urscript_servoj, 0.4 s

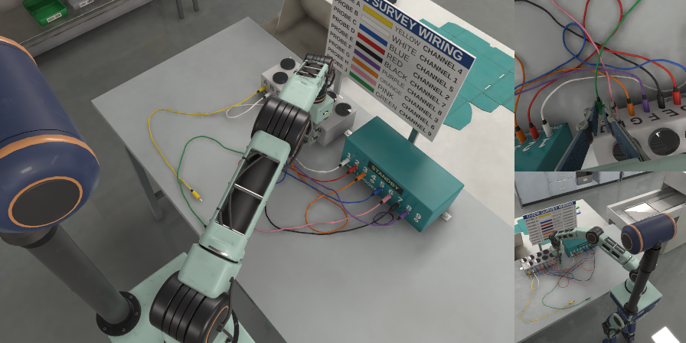R joints -22 65 12 56 -13 60 34, 616 302 56, 0 0 -100, 0 100 0, 10. Torso joints 444. Base. Camera -12 -254 1134, 33 43 -84, 78 -63 -2
servoj([-0.3803, 1.1345, 0.2130, 0.9755, -0.2279, 1.0496, 0.5858])
rq_move(236)
set_torso([0.444])
set_base([0.000, 0.000, 0.0000])

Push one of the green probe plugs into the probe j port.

servoj([-0.3743, 1.1433, 0.2125, 0.9636, -0.2279, 1.0519, 0.5776])
rq_move(255)
